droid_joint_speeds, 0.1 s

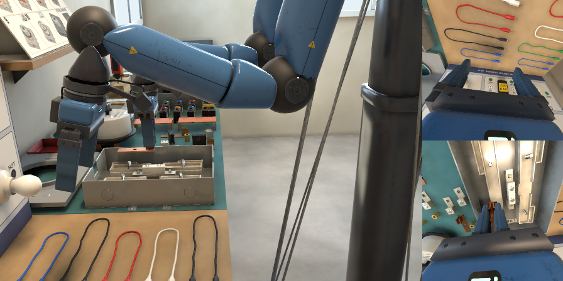R joints -19 8 92 0 -100 19, 464 -83 109, -1 0 -100, 0 100 0, 14. L joints 11 10 106 0 -101 -11, 526 305 203, 24 5 -97, -1 100 5, 94. Torso joints 845. Base. Camera 303 926 475, 0 -94 -35, -100 1 -3

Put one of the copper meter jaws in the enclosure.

[-0.03, 0.12, -0.32, 0.00, 0.20, 0.03, 1.00, 0.00, -0.01, 0.02, 0.00, -0.01, 0.00, 0.00, 0.000, 0.000, 0.000, 0.00]
